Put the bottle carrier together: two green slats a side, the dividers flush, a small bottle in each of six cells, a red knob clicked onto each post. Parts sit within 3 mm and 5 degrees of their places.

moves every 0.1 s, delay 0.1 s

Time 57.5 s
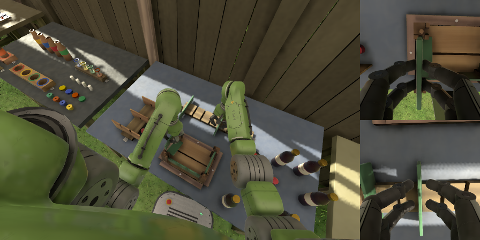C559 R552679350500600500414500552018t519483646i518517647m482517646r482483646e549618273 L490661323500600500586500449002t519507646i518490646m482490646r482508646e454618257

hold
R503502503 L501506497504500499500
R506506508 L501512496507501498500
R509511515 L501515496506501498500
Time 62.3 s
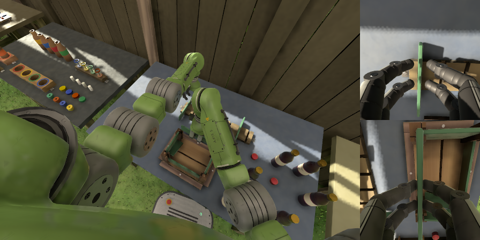C559 R520661323500600499448499414002t519492646i518509646m482508646r482491645e540612251 L516680396500600500586500449019t518517647i518483647m482483647r482517646e486596328

hold
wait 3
L499498497
hold
hold
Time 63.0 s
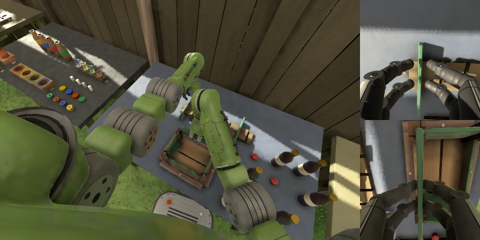C559 R520662323500600499448499415002t519492646i518509646m482508646r482491645e540613250 L516680396500600500586500449019t518517647i518483647m482483647r482517646e486596328

hold
R501506499499498498500 L497501494
R501513499498497496500 L494505488
R500516499 L490512481e490532479
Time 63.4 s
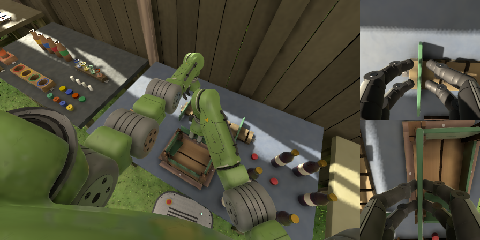C559 R520663323502600498450499414002t519492646i518509646m482508646r482491645e539613251 L515681395500600500586500449019t518517647i518483647m482483647r482517646e484600325

R499513499 L487515477500501500500e487536475
R498509500 L487516477e489528478
R498508500 L491513483t500496500i500504500m500504500r500498500
R500515499501500502500 L495512490500500500500t500494500i500506500m500506500r500495500
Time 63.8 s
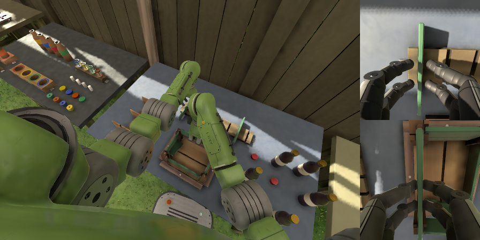C559 R520669324504600497450499413002t519491646i518509646m482508646r482491645e539615252 L511688387500600500586500448018t518517647i518483647m482483647r482517646e480612316

R502526499502500504500 L498510496t500494500
R503537498 L500505499t500494500i500506500m500506500r500495500
R502541498 Lt500494500i500506500m500506500r500495500
R500535499 Lt500499499i500506499m500503499r500495500
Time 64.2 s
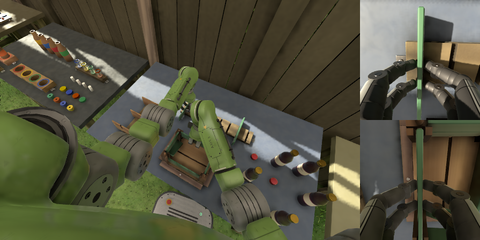C559 R520681324500600498450499413002t519491646i518509646m482508646r482491645e540622250 L510691386500600500586500448006t519510647i518489647m482489647r482512647e480614316

R500524499t500517492i500475486m500476487r500523488 Lt500495498i500507497m500507497r500495498
R500511499501500501500t500506498i500491497m500491497r500508497 Lt500486493i500520490m500520490r500482491
Rt500499500i500501500m500501500r500499500 L500500499t500477488i500530482m500530482r500471483
Rt500499500i500501500m500501500r500499500 Lt500475486i500533479m500533479r500468480
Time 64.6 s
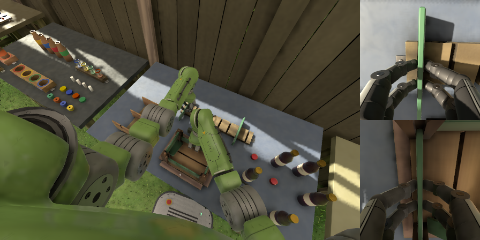C559 R520689324500600499450499413003t519491646i518510646m482509646r482490646e541625250 L510691386500600500586500448003t519509647i518491647m482491647r482510646e480614316

Rt500498500i500501500m500501500r500499500
Ri500502500m500502500r500498500
Rt500495500i500505500m500506500r500495500
Rt500495500i500506500m500507500r500494500 Lm500532480
